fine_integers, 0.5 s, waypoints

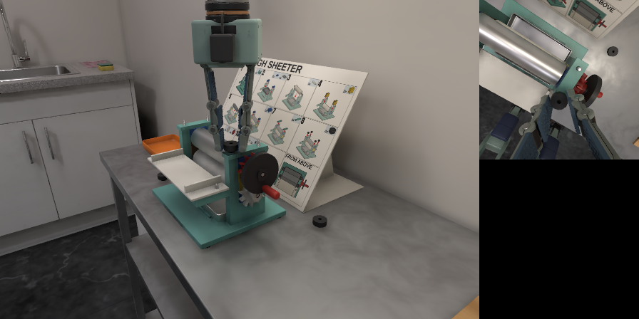R 452 62 984, 0 0 -100, 74 -67 0, 26. Base. Camera 186 -389 1171, 49 78 -40, 84 -54 -2
45195,6152,98374,-28697,-12778,31,2641,0,0,0

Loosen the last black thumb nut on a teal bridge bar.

45196,6153,98375,-20369,-23938,34,0,-6,10,0
